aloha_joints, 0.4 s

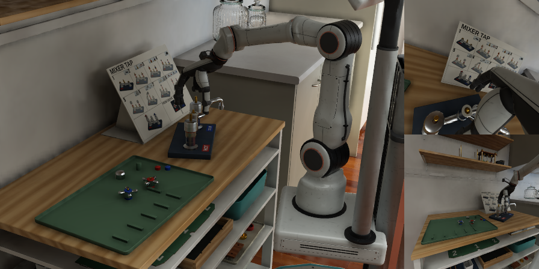R joints 34 -7 113 -2 45 -14, 532 -246 152, 6 13 -99, 83 -56 -2, 117, tips 21 -1 177, 33 135 178, 9 140 178, -14 57 94, -30 55 84. Torso joints 296. Base. Camera 106 1601 857, 19 -90 -40, -98 -21 1
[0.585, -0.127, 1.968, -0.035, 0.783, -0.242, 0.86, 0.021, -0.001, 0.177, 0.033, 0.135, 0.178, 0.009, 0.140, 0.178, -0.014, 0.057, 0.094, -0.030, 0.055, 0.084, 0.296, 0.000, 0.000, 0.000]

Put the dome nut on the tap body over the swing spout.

[0.454, -0.098, 1.904, 0.022, 0.856, -0.448, 0.61, 0.021, 0.018, 0.177, 0.033, 0.118, 0.178, 0.009, 0.120, 0.178, -0.014, 0.057, 0.093, -0.030, 0.055, 0.084, 0.296, 0.000, 0.000, 0.000]
